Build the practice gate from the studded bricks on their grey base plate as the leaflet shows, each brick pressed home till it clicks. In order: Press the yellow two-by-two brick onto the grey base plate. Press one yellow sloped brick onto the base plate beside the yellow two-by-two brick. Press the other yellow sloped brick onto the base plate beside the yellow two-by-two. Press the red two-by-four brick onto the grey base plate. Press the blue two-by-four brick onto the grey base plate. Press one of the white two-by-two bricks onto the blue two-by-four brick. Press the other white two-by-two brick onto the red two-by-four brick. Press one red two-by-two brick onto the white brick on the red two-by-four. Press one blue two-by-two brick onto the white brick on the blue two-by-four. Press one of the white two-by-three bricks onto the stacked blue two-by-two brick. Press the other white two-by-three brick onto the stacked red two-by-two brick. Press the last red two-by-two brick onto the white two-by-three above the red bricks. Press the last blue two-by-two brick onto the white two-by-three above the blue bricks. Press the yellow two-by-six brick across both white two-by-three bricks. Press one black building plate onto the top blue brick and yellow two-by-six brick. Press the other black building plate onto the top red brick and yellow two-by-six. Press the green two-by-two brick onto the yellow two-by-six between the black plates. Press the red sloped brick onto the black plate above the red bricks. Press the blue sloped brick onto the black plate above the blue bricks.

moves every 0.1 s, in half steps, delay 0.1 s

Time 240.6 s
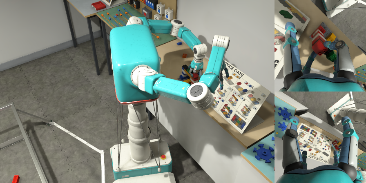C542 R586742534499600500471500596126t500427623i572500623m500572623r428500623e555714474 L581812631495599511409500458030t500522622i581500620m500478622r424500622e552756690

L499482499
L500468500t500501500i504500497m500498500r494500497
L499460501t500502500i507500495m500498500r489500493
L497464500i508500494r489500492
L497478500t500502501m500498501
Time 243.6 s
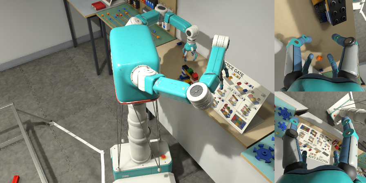C542 R586742534499600500471500596126t500427623i572500623m500572623r428500623e555714474 L576810682498600505434503425068t500546623i536500623m500464623r463500624e525748728

L489518604499476496500t500488500
L489518604499476496500t500495498i489500497m500511497r511500497
L490518606499476496500t500497500i499500500m500501500r502500500
L491520603497476497500t500495499i494500498m500506498r507500498
L491520603497476497500t500488497i487500495m500513495r513500495
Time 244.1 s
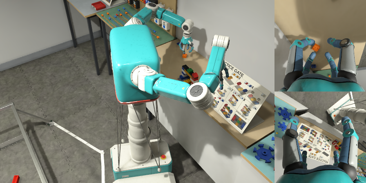C542 R586742534499600500471500596126t500427623i572500623m500572623r428500623e555714474 L574815711501600503453503412047t500533622i527500622m500473622r473500622e509745737

L491518603499476496500t500499500i501500500m500499500r499500500
L490518606499476496500i507500502m500493502r493500502
L489518604499476496500t500505502
L489518604499474496500
L491520603499476496500
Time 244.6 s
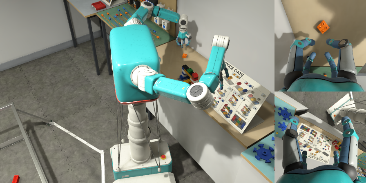C542 R586742534499600500471500596126t500427623i572500623m500572623r428500623e555714474 L572821739504600501475502403045t500530623i528500622m500472622r472500623e501745739

L491520603500476497500
L493522593500478497500
L493526579497482497500
L493528555499486499500
L496526531501488499500
